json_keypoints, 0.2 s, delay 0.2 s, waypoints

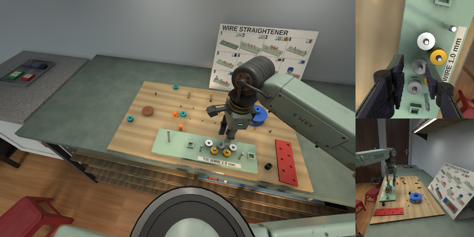R 558 -86 857, 0 0 -100, -98 -19 0, 29. Base. Camera 231 16 1316, 62 13 -77, 21 -98 0
{"arm": {"points": [558.2, -85.7, 976.8, 582.0, -81.6, 856.8, 534.3, -90.7, 856.8]}, "base": [0.0, 0.0, 0.000]}

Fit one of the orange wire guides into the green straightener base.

{"arm": {"points": [587.6, 13.1, 982.4, 611.7, 17.0, 862.4, 563.8, 8.8, 862.3]}, "base": [0.1, 0.4, 0.000]}
